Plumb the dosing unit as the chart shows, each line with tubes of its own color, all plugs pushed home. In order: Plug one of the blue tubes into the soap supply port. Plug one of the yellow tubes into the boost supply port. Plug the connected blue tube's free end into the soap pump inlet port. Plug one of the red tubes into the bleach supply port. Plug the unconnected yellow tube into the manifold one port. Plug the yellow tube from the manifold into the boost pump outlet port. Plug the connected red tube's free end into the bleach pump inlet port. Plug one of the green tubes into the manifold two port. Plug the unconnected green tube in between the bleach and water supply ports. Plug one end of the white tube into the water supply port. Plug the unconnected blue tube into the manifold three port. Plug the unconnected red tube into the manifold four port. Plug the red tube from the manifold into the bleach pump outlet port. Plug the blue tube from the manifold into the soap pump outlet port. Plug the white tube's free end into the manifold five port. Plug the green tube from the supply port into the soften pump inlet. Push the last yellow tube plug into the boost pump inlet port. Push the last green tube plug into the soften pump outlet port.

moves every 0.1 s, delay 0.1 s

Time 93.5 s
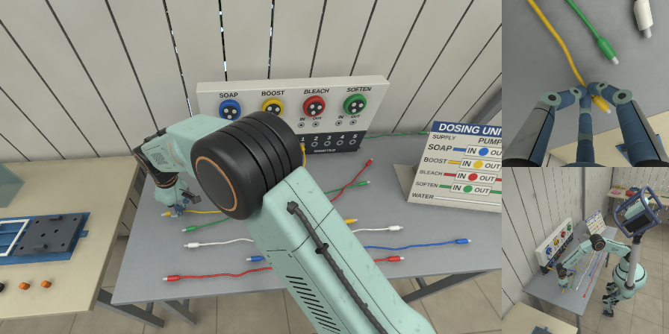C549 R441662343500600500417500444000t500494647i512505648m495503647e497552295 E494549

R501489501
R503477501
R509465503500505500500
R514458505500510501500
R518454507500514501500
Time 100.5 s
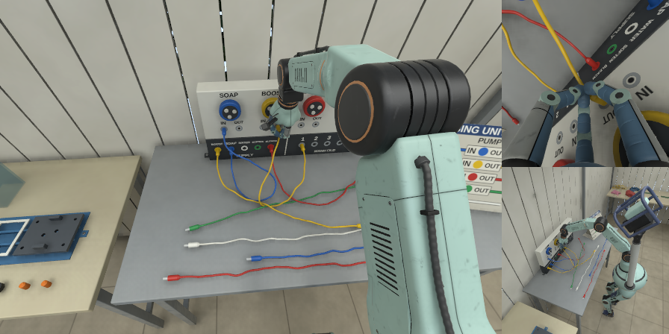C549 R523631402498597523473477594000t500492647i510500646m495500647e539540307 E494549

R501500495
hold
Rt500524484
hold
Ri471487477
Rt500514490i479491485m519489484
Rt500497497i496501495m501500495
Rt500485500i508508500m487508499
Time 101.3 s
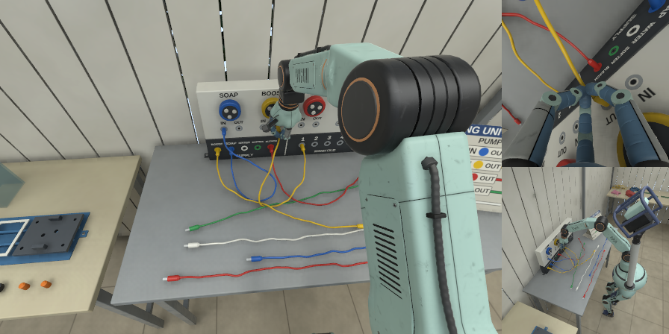C549 R523631400498597523473477594000t500495646i510502647m495503647e540539305 E494549

Rt500482501i510509500m485509500
Rt500481503i510509501m486508502
Rt500491501i505504501m493503501
Rt500499501m498501501
Rt500503500i499499500
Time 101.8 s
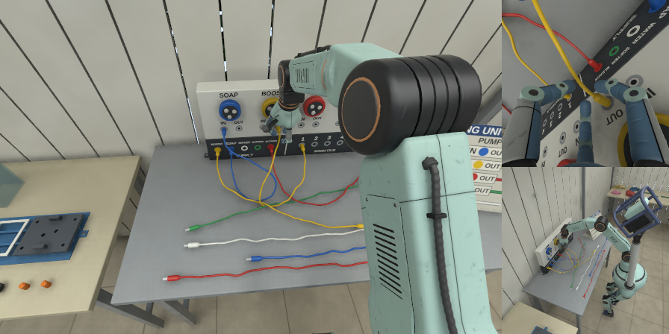C549 R523631400498597523473477594033t500474647i521512646m480512646e540539305 E494549

hold
hold
hold
R500491494
R502481488
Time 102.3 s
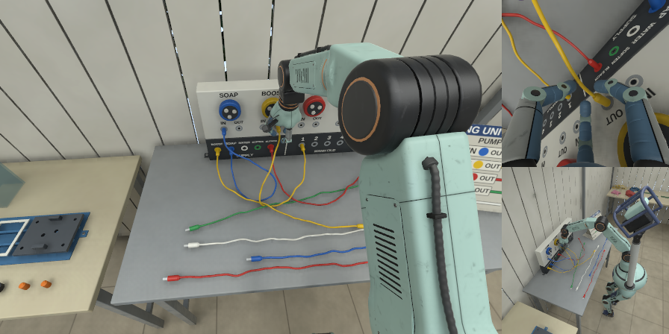C549 R523631399498597523473477594030t500477647i520512646m480512647e540539305 E494549

R509475485499502500500
R519477485498504500500
R535485492497506500500
R548495500496507500500
R553499504496508500500
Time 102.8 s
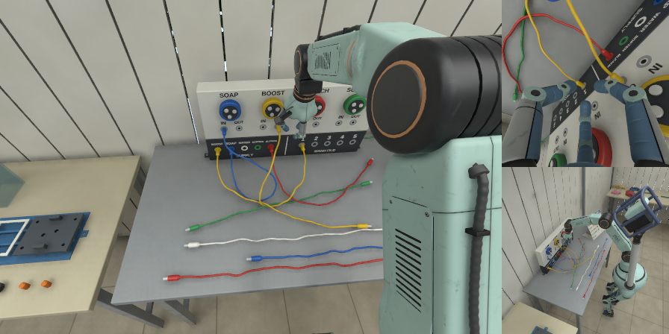C549 R535621394499598521480479596030t500477647i520511646m480512647e544531298 E494549

R554500504496508500500
R555502503495509500500
R554505504495510500500
R554510504495510500500
R553515504496510500500
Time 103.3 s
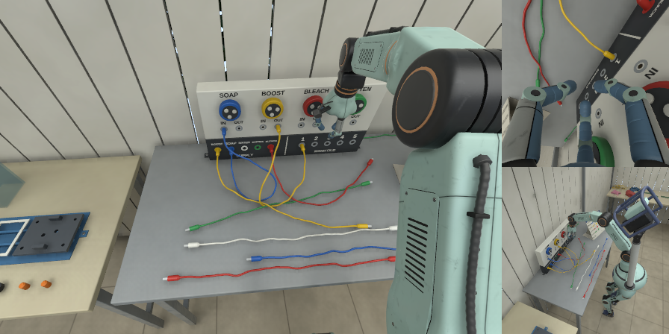C549 R561622396501599513494487599030t500477647i520511646m480512647e554536304 E494549

R551520504496510500500
R548525504496510500500
R545531504496510501500
R543535504496509501500
R541538503497508501500
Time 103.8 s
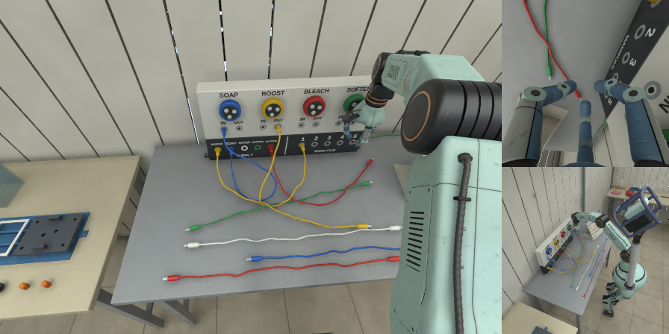C549 R591636398501600504515496599030t500477647i520511646m480512647e567549313 E494549

R538537503498507500500
R532534502498505500500
R525530502499503500500
R517526502
R509520501
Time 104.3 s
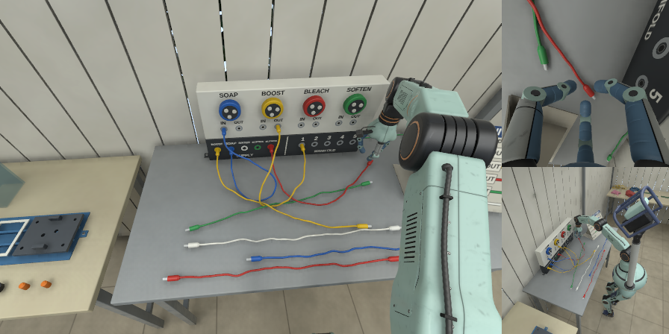C549 R607653399500600499524501597030t500477647i520511646m480512647e578568320 E494549

R504512500
hold
hold
hold
hold
R502507496500498500500
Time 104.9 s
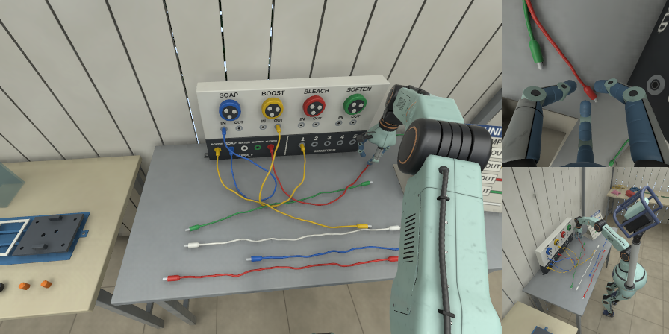C549 R610659399500600500525500597030t500477647i520511646m480512647e580571321 E494549

R505514493500495500500
R505517493500494500500
R503516495500495500500
R501514497500497500500
R500512499
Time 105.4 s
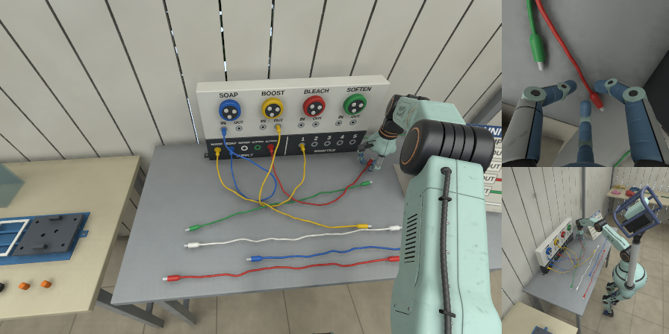C549 R612666396500600500517500599030t500477647i520511646m480512647e581572321 E494549

hold
R500502500
hold
hold
R500501500t500505500i496498500m505497500
hold
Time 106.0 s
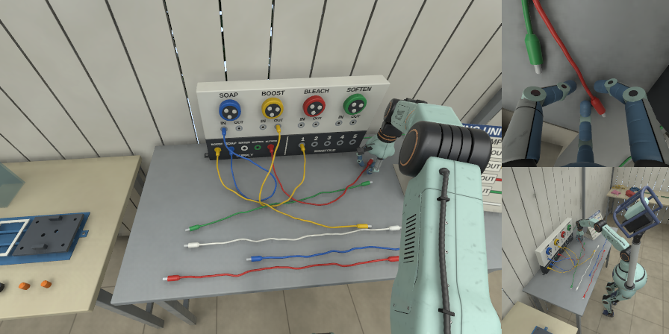C549 R612668396500600500516500599030t500477647i520511646m480512647e581573321 E494549

R500502499t500505500i496498500m505497500
R500502499t500505500i496498500m505497500
R500502500t500505500i496498500m505497500
R501502501t500505500i496497500m505497500
R501502501t500505500i496497500m505497500
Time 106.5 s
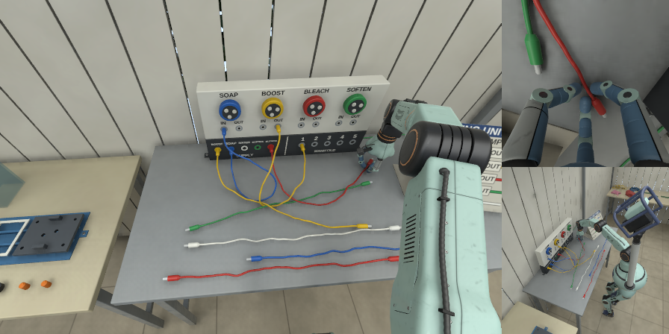C549 R612669396500600500516500599015t500485647i514509647m487508647e581573321 E494549

R501502501t500505500i496497500m505497500
R500502501t500505500i495498500m505497500
R500502501t500506499i494497499m506497499
R501503501t500507499i494497499m507497499
R501503501t500504499i497499499m507497499
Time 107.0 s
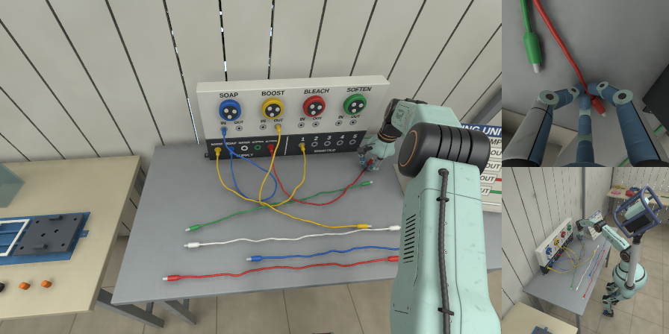C549 R612668397500600500516500599005t500490648i512506648m491504648e582574322 E494549

R501501501t500505498i493497497m507497497
R500499501t500511494i485493492m513494492
R500495500t500516492i479490488m518490488
R500490500t500516491i478489486m519490486
R500485500
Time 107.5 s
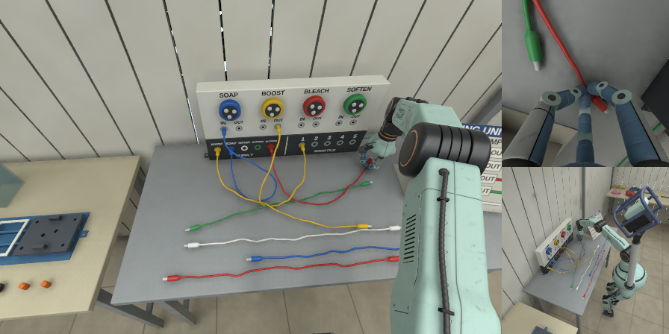C549 R612667397500600500516500599001t500493647i511505648m494502648e582574321 E494549

R500484500i479489487
R500490500
hold
hold
R500500500
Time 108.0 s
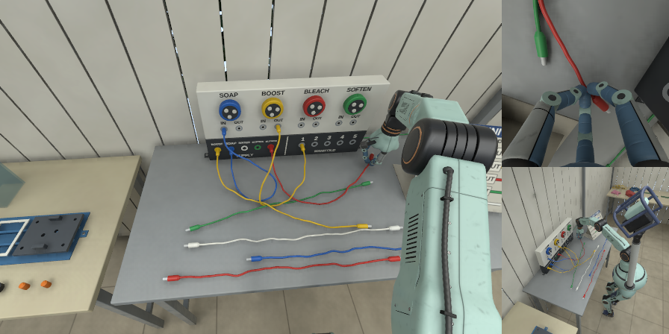C549 R612662397500600500516500599000t500493647i511505648m495503647e581571320 E494549

R500498500
R499490500
R497479499
R492468498500498500500
R487461497501496500500
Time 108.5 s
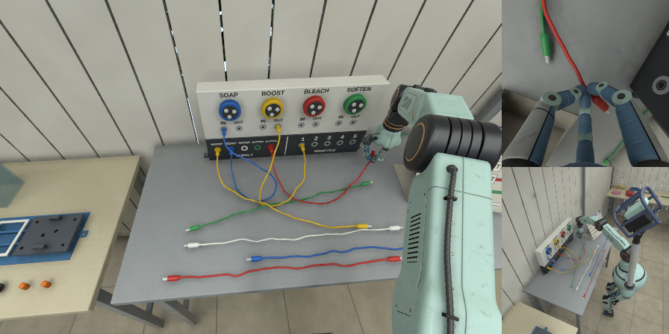C549 R612657397500600500516500599000t500493647i511505648m495503647e581568320 E494549

R483457496501493499500
R480454495501491499500
R477455494501491499500
R474456493501490499500
R468461492502489500500
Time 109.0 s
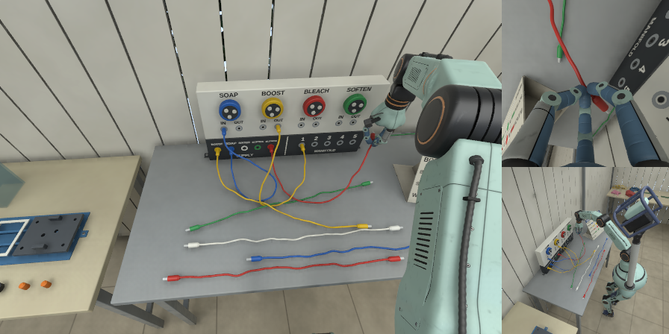C549 R601632394502600503501497600000t500493647i511505648m495502647e574551313 E494549

R462467491502488500500
R457477491502488500500
R453486490502488500500
R451494489501488500500
R450500489501489500500m518490487
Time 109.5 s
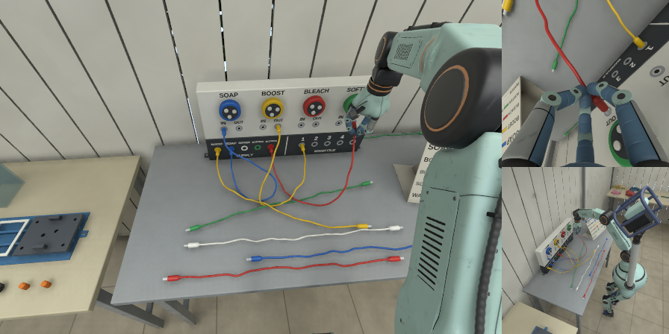C549 R578618389501600508479493597000t500493647i511505648m495502647e562536302 E494549

R449503489502489500500
R450505490502489500500
R453511496502491500500
R458518505501492501500
R472522515501494501500
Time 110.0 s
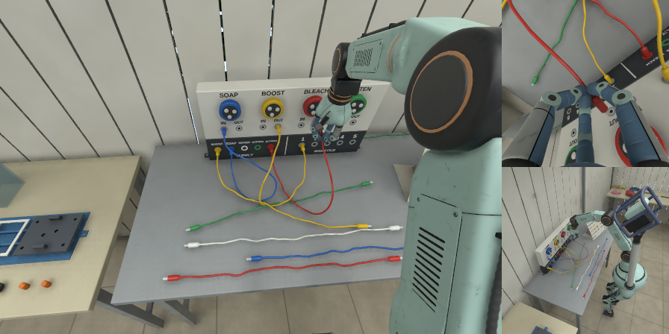C549 R554621385500599511462490592000t500493647i511505648m495502647e551529296 E494549

R486521521501497501500
R494518520
R498514516500499500500
R499507509
hold
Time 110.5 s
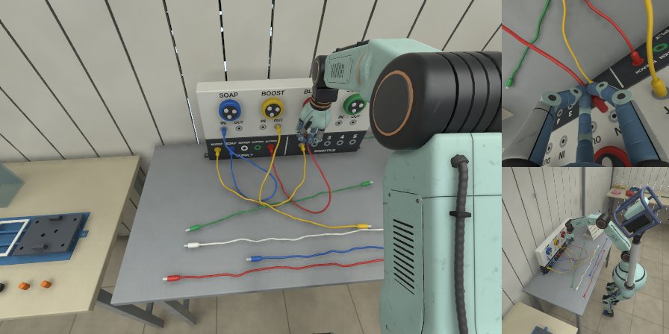C549 R545631393499599512456489589000t500493647i511505648m495502647e548537305 E494549

hold
hold
R500501504501499500500
R500501508501498500500
R499501508
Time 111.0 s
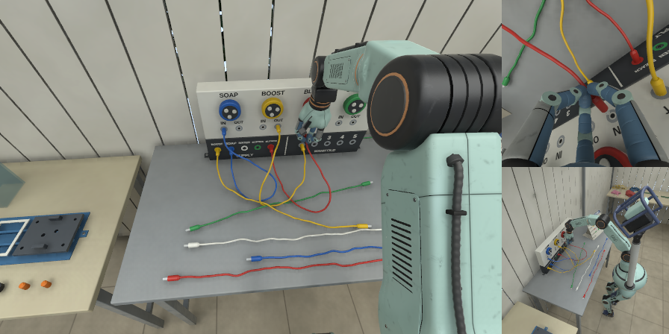C549 R545632395499599513455488589000t500493647i511505648m495502647e548538306 E494549

R499500507500499500500
R500501506
R501502505
R501502504
R500501504501501501500
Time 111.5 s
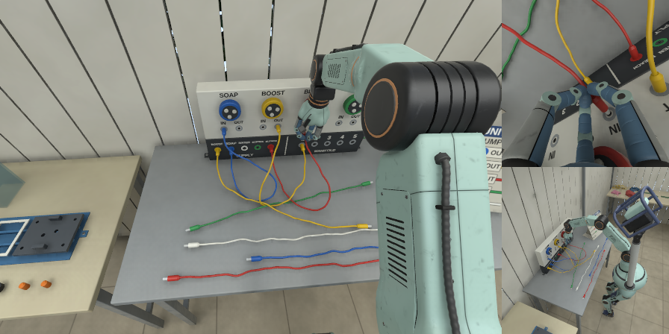C549 R545633399499599512454488588000t500493647i511505648m495502647e548541308 E494549

R500500502503504502500
R499499500506507502500
R499498500507509502500
R499498500507509503500
R499498501508509503500
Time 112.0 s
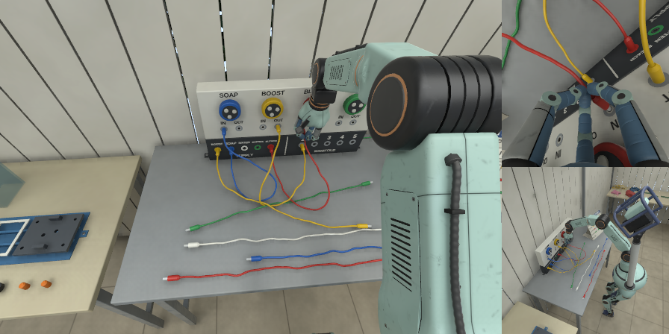C549 R545632400498598520462481591000t500493647i511505648m495502647e549539306 E494549

R499499501507508502500
R499499502504505501500
R499500505
R499500506
R499500506
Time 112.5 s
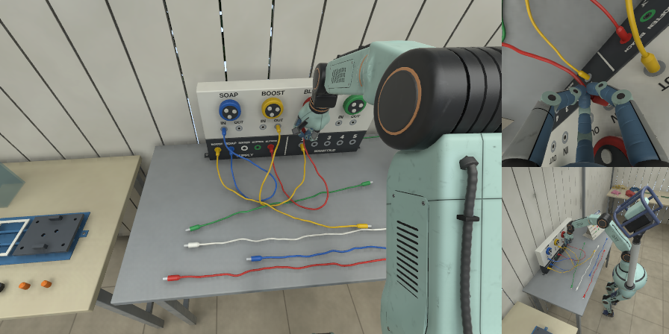C549 R545632400497596529474472592000t500493647i511504648m495502647e549535303 E494549

hold
R500500503
hold
hold
R500500505t500522486i472486480m525487480
R499500507t500525483i468484475m529485475
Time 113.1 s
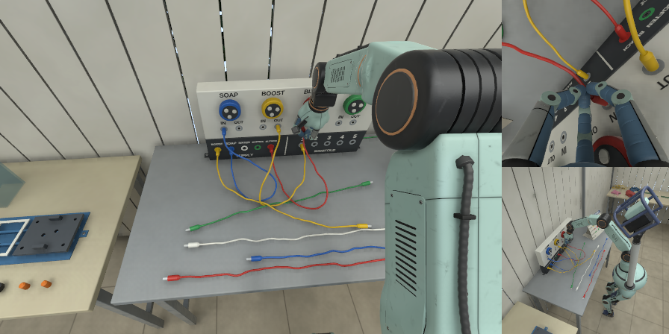C549 R544632402497596529474472592000t500492648i511504648m495501647e548536304 E494549

R499500509
R499500510t500526483
R499500511
R499499512
R499499512
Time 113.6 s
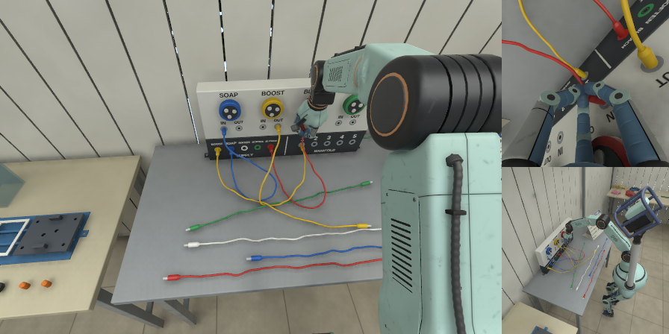C549 R544632404497596528474472592000t500491648i510500647m495499646e548538306 E494549

R499499512
hold
hold
R499499506
R499499501
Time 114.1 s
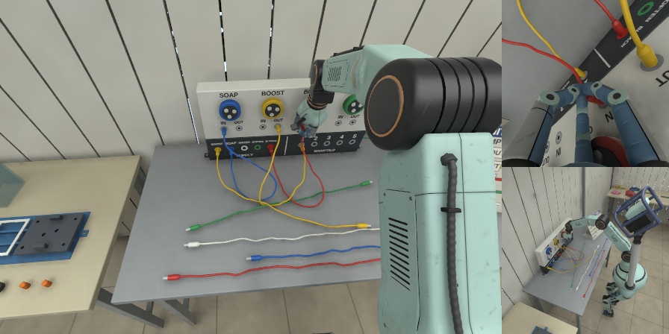C549 R544632405497596528474473592000t500490648i508498646m495497645e548540308 E494549

R500499496m529489477
R501499494
R501499495
hold
hold
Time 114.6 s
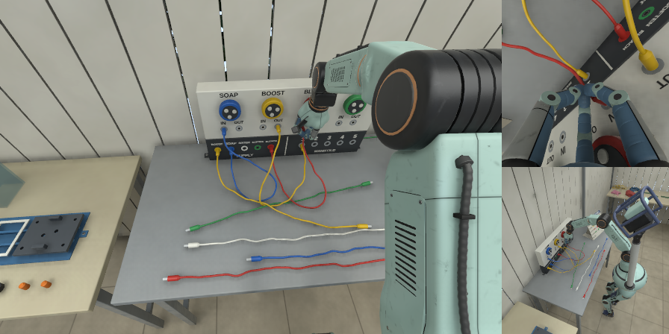C549 R544632402497596529474472592000t500492648i508500646m495501646e548536304 E494549

hold
R499500504
R499500506
R499500508
R499499510
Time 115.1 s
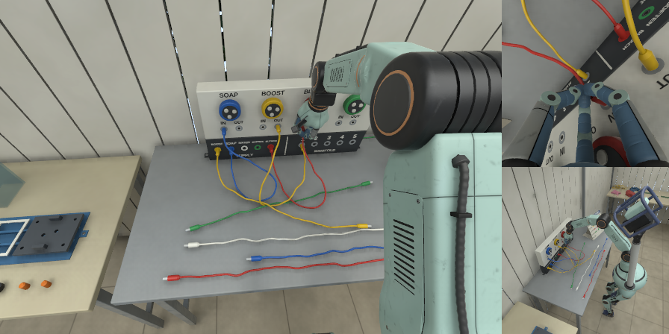C549 R544632403497596528474472592000t500492648i508499646m496501646e548537305 E494549

R499499512
R499500514
R499500512
R499499511i470491478
hold
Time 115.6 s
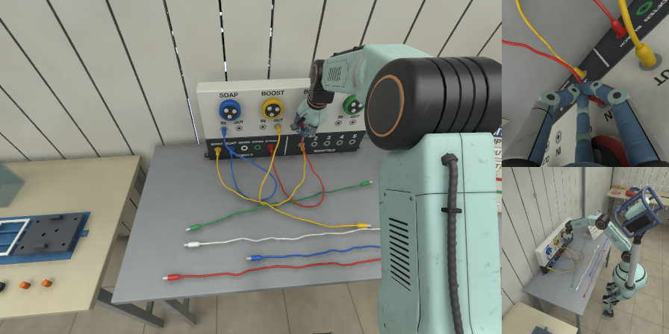C549 R544632406497596528474472592001t500490649i509496645m495498646e548539308 E494549

hold
R500500506
R500500501
R500500495
R501500491
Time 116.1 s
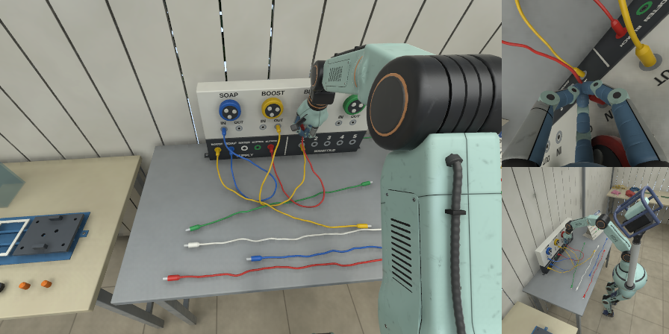C549 R544632405497596529474471592001t500490649i509496645m496498646e548538306 E494549

R501500493
hold
R500500498m529486475
hold
Ri471488478m528486476
Rt500517488i480493486m519491484
Rt500499495i498503496m500502495
Rt500486499i509512501m486510500
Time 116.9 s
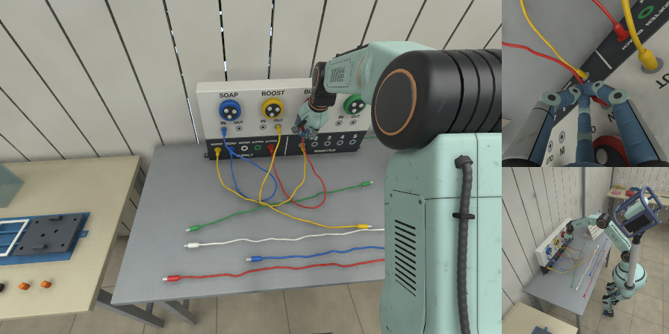C549 R544632402497596529474471592000t500492648i509499646m495501647e548536304 E494549

Rt500484500i510513502m484511501
Rt500484502i511512502
Ri505504501m494504501
Rt500499500
Rt500502500
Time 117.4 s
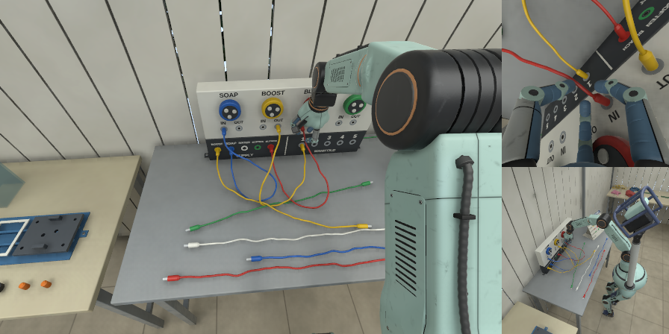C549 R544632402497596529474471592031t500475647i520512647m480511647e548536304 E494549

Rt500503500
hold
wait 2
R501492495
R503483488500501500500
R510477481499505500500
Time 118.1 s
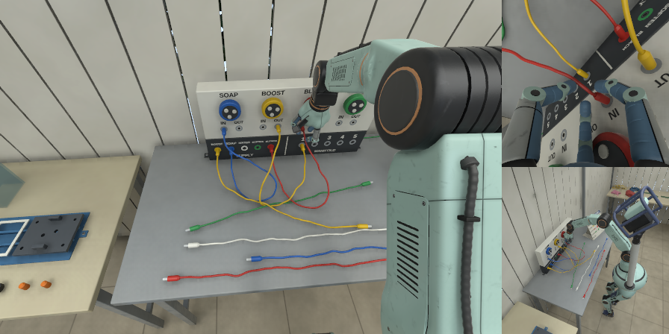C549 R545629400497596529474471592031t500477647i520512647m480512647e549535302 E494549

R518477477497509500500
R527484478496512500500
R534493482495515500500
R536498485494517501500
R533499487495517501500
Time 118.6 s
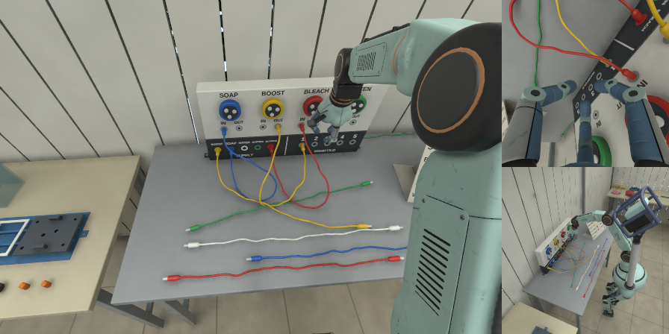C549 R558621389502597523494477597031t500477647i520512647m480512647e552528294 E494549

R530501488495517501500
R528504489495517501500
R526511490495517501500
R524518491495517502500
R521523492496517502500
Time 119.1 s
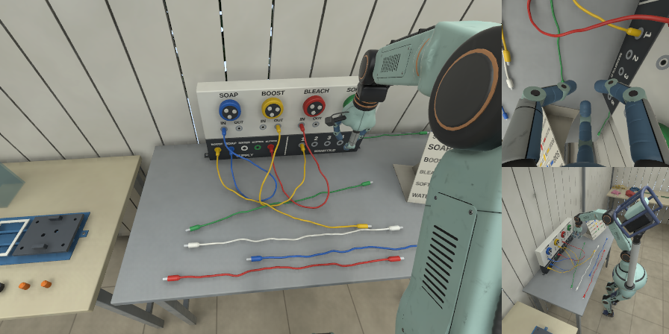C549 R574624383505599513526486595031t500477647i520512647m480512647e557529295 E494549

R518525493496516502500
R517529493496517503500
R517531494496517503500
R518535494496517503500
R518537494497515503500
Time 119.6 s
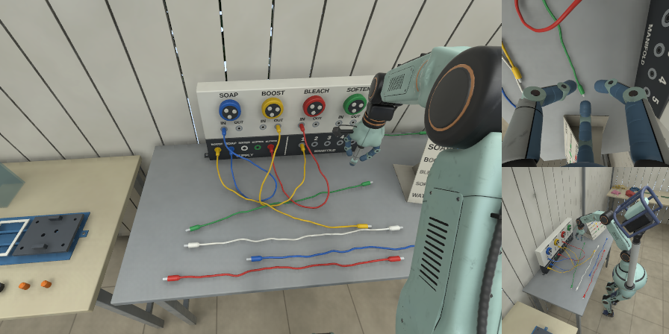C549 R584640379503600503556496583031t500477647i520512647m480512647e563535301 E494549

R515536494498512502500
R512531495499508501500
R508526496500504501500
R505520498
R502511499
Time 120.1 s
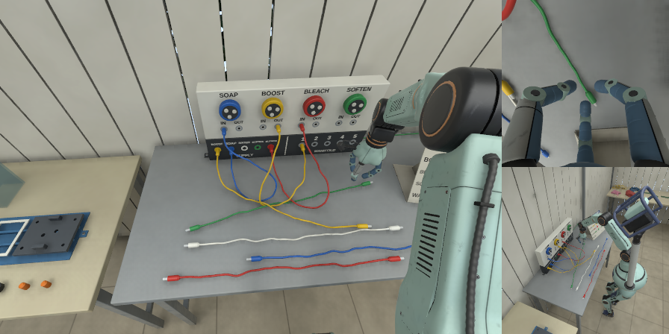C549 R591657376500600500569500573031t500477647i520512647m480512647e568543308 E494549

R500503500
hold
hold
R506506497500501500500
R511513493500502500500
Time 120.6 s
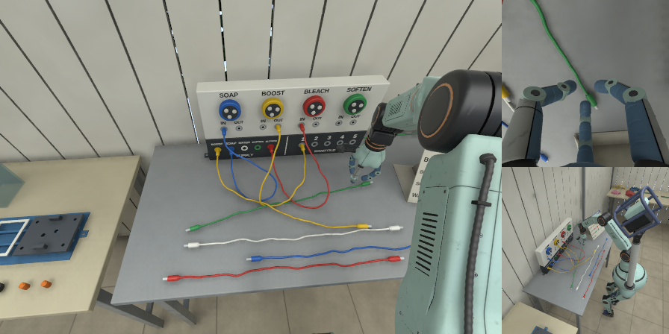C549 R591659376500600500569500573031t500477647i520512647m480512647e569544309 E494549

R511517493500502500500
R508517495500502500500
R504515497
R501513498
R500507500
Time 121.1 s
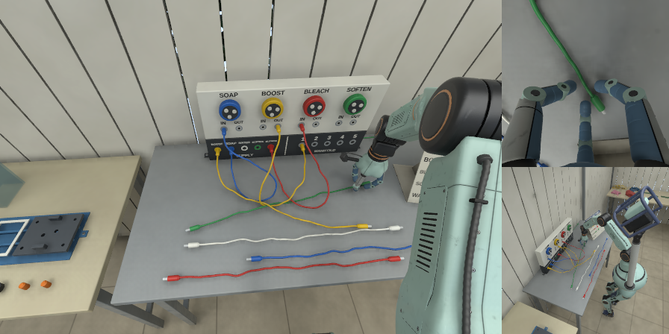C549 R595667373500600500571500570031t500477647i520512647m480512647e572548310 E494549

R500502500
hold
hold
R500501500t500502500i498498500m502499500
Rt500505500i495497500m505497500
R500502500t500505500
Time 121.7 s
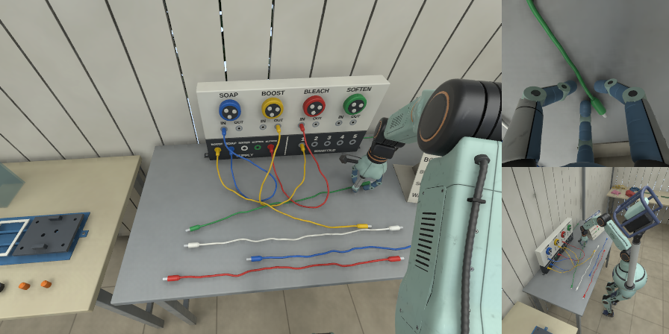C549 R595669373500600500571500570029t500478647i519511647m481511647e572549311 E494549

Rt500505500i495497500m505497500
Rt500505500i495497500m505497500
R501502500t500505500i495497500m505497500
Rt500505500i495497500m505497500
R501502500t500505500i495497500m505497500
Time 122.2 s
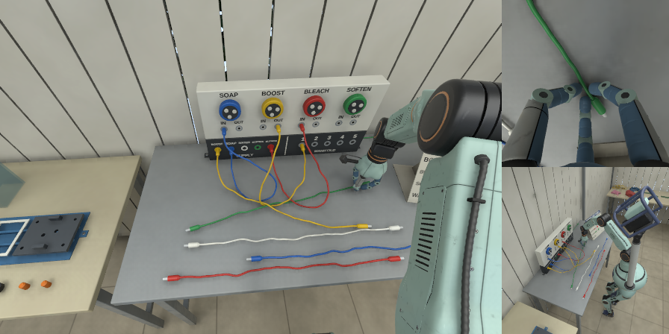C549 R596669373500600500571500570012t500486647i512507647m488507647e572549311 E494549

R501502500t500505500i495497500m505497500
R502503500t500506499i494497499m506497499
R502503500t500507499i493497499m507497499
Rt500502499i496500499m507497499
R501502500m508497498
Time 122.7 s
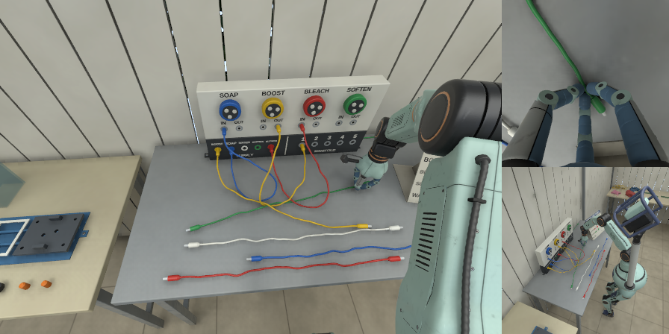C549 R596668373500600501571500570006t500489648i511504649m491504648e573549311 E494549

R501500500t500507497i491497496m508496496
R500496500t500513494i484493491m513493491
R500490500t500516492i478490487m518490487
R500485500t500515492i478489486m518490487
R500484500m517491488
